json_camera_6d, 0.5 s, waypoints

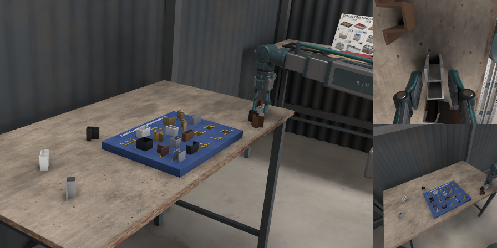R 304 -65 1834, -6 93 36, 86 23 -46, 35. Base. Camera 1465, 6 -93 -36
{"arm": {"position": [0.304, -0.065, 1.834], "rotation": [0.511, -0.276, 0.814, 0.857, 0.233, -0.459], "gripper": 0.035}, "base": [0.000, 0.000, 0.000]}

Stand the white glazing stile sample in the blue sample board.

{"arm": {"position": [0.304, -0.065, 1.834], "rotation": [0.511, -0.277, 0.814, 0.857, 0.234, -0.458], "gripper": 0.001}, "base": [0.000, 0.000, 0.000]}
